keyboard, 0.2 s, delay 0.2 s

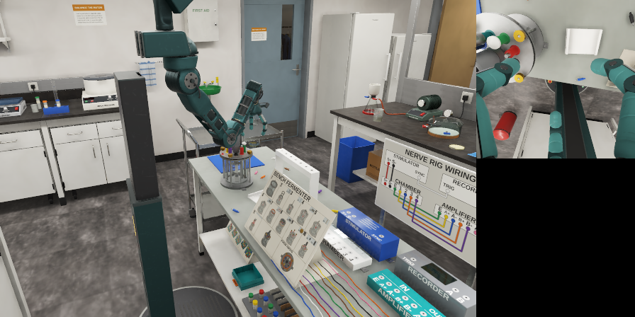R 63 523 1627, 0 100 2, 5 2 -100, 99, tips 0 -58 153, 50 29 153, -50 29 152. Base. Camera 875, -1 38 92, 100 2 0

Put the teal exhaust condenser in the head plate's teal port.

> s1
